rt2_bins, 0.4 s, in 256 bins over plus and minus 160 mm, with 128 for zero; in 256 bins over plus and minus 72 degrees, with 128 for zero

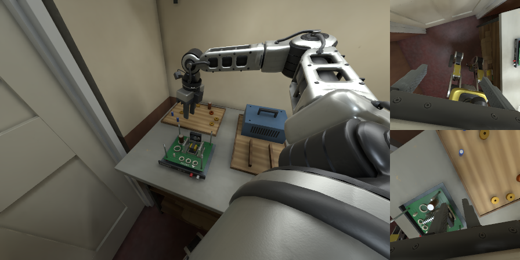R 460 -350 129, 12 2 -99, 20 -98 0, 30. L 282 192 366, 0 0 -100, 0 -100 0, 110. Base. Head -42 42. Camera 102 -56 449, 55 -50 -67, -67 -74 0

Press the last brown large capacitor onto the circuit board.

0 163 36 113 131 110 105 185 128 128 128 128 128 128 0 128 128 128 128 128
